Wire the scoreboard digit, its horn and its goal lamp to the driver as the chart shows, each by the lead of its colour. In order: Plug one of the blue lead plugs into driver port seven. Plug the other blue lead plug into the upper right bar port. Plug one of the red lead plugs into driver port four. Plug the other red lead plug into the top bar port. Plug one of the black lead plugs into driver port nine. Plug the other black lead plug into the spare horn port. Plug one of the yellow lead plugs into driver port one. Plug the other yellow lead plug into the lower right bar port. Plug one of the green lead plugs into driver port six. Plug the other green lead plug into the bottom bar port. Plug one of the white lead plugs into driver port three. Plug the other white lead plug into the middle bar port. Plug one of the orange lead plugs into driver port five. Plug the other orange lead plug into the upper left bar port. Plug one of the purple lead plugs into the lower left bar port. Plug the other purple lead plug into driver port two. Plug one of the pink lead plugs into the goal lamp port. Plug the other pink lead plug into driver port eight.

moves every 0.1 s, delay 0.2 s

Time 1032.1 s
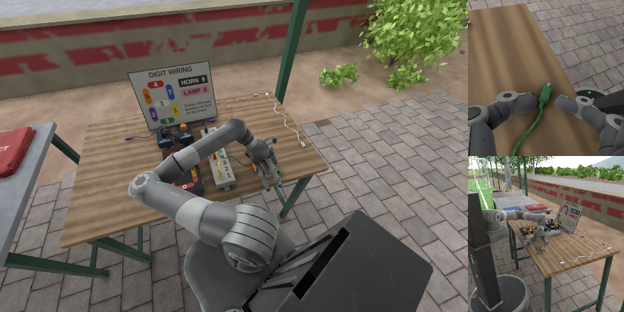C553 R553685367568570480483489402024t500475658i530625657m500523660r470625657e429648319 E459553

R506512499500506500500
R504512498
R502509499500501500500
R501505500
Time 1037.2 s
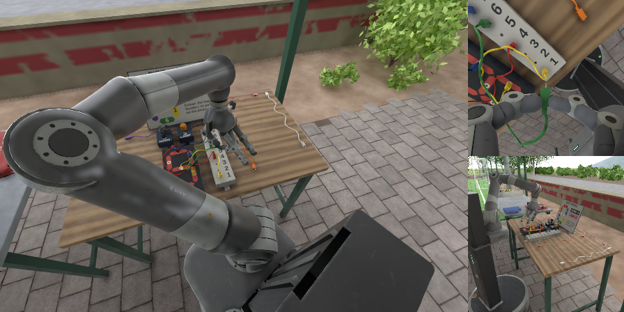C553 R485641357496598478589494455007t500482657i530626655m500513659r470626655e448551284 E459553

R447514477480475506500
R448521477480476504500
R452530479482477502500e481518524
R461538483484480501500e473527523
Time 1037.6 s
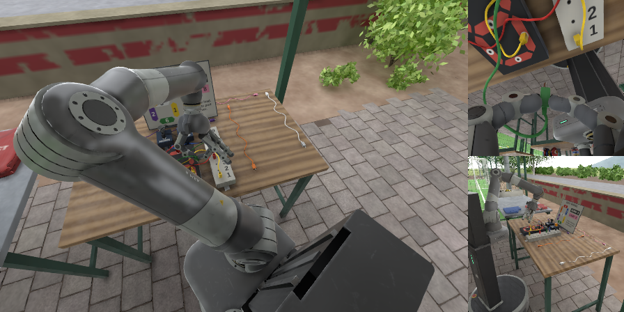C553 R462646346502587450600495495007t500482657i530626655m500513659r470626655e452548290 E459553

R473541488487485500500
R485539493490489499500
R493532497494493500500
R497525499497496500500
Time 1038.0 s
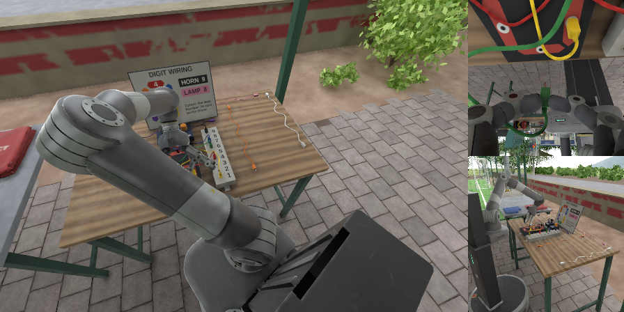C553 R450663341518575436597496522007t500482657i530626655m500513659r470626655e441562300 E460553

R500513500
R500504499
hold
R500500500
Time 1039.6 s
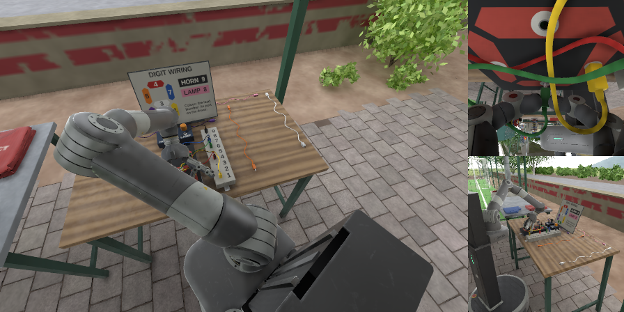C553 R448678340520573434597497526007t500482656i530626655m500513659r470626655e435572304 E459553

R500509498
hold
hold
R501505497500500500500
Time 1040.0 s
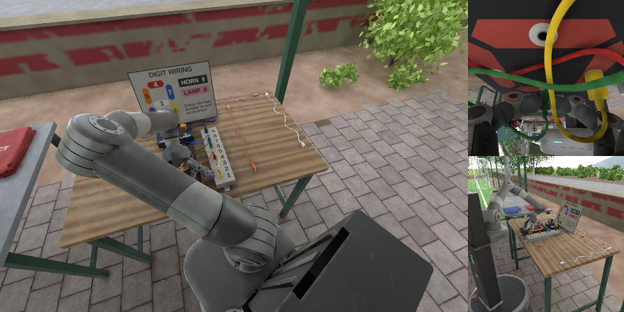C553 R448680341520573435597497525007t500482656i530626655m500513658r470626655e434573305 E459553

Ri500500499
Ri500501498
R501506497i500500499
R501506498i500501499
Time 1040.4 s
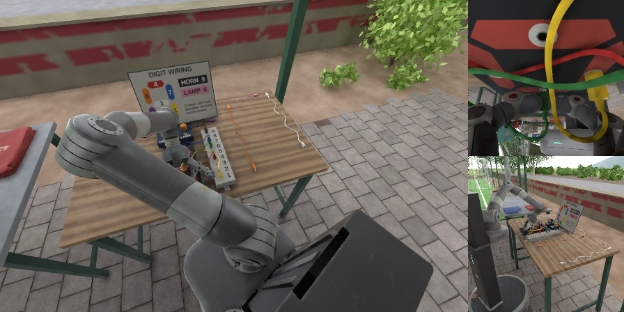C553 R449680341520574435597496525007t500482656i530626655m500513658r470626655e434573304 E459553

Ri500503498
R500506498
hold
R499505497
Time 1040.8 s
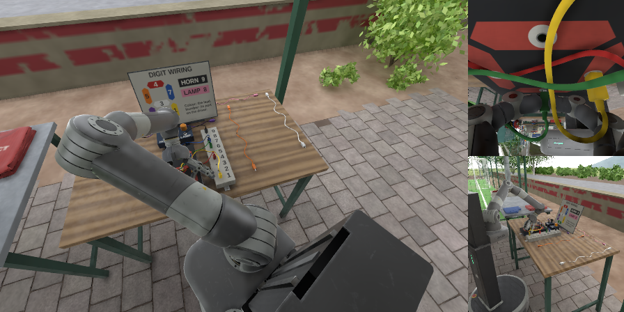C553 R448680341520574435597496525008t500482656i530629653m500513658r470626655e434574305 E459553

R500505497
R501506497
hold
hold
R500502499
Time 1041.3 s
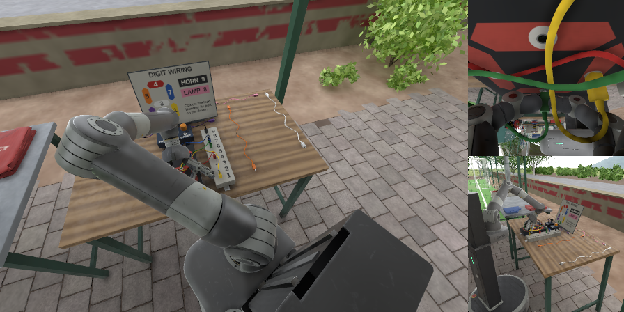C553 R448681341520574435597496525008t500482656i530629653m500513658r470626655e434574305 E459553

R500497500
R500490499e502495498
R500484498i500497502
R500481498
R500483499
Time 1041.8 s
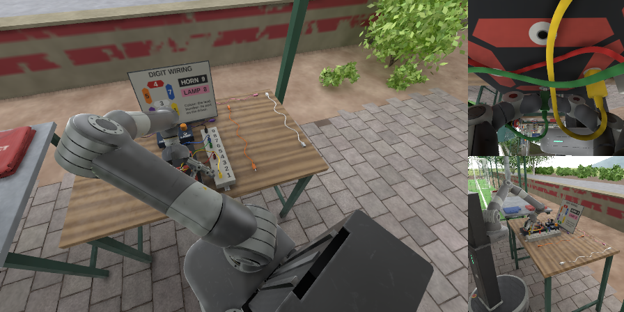C553 R449678341520573435597496525007t500482657i530629653m500513659r470626655e435571303 E459553

R500489500
R500495500
R500498501
R500498500
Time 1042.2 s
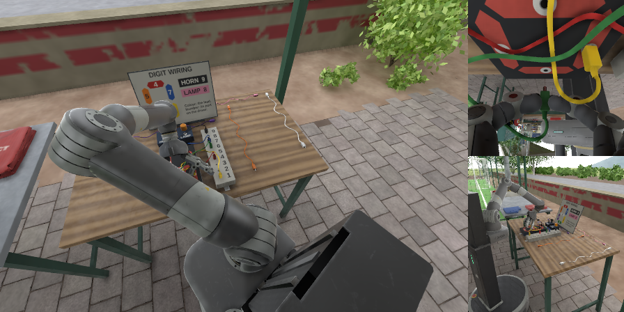C553 R449672340520573435597496525007t500482657i530626655m500513659r470626655e437567302 E459553

R500499500
hold
hold
R501505500502500501500
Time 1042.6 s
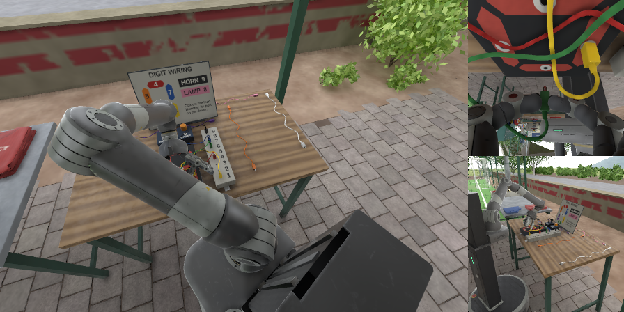C553 R449671341520573435597496525007t500482657i530626655m500513659r470626655e438567302 E459553

R501510499505500501500
R501512499506500501500
R500511501505500501500
R500510501
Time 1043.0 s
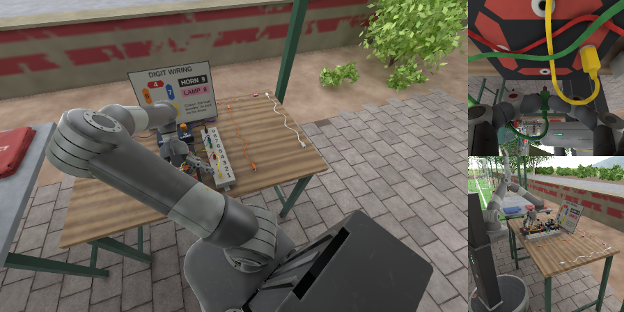C553 R449674340519576438597496525007t500482657i530626655m500513659r470626655e436568299 E459553

R500509500
R500508500
R500507500
R501506500
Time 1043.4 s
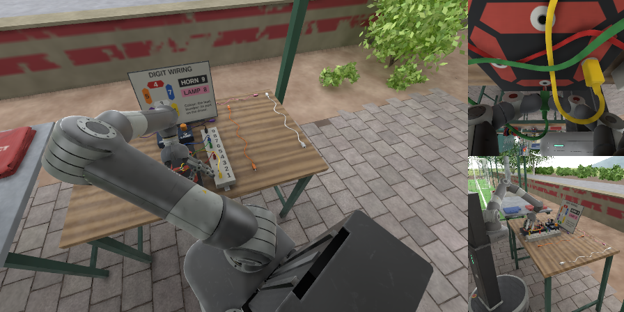C553 R449678340518578440597496525007t500482657i530626655m500513659r470626655e434570299 E459553

R501507499
R501509498
R501510498
R501509498500500500500
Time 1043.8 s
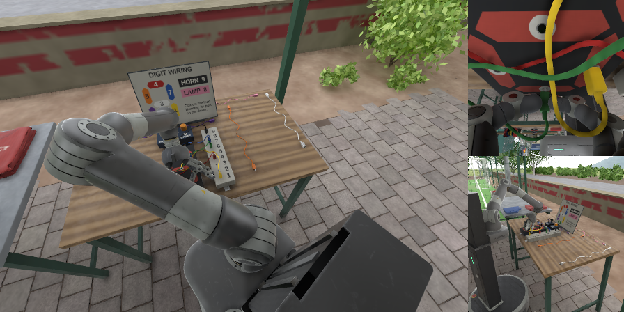C553 R449680341518578441597496525007t500482656i530626655m500513658r470626655e434572300 E459553

Ri500498502
Ri500494507
Ri500492508
hold
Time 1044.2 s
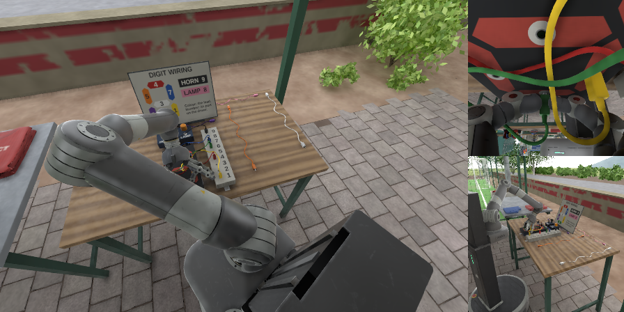C553 R449682341518579441597496525007t500482656i530626655m500513658r470626655e433572300 E459553

R501506497i500495505
Ri500498502
R501507497
R502507498
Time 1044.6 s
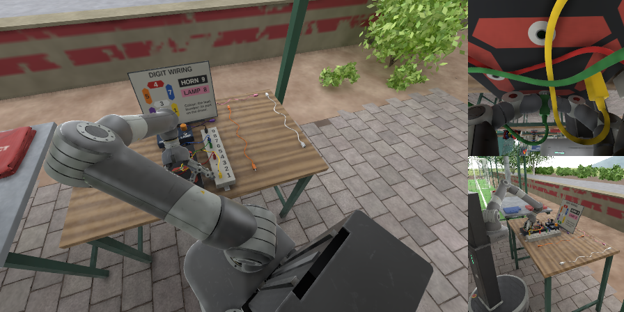C553 R449682341519579442597495525007t500482656i530623659m500513658r470626655e433572299 E459553

R501507498
hold
R500507498
R500507497
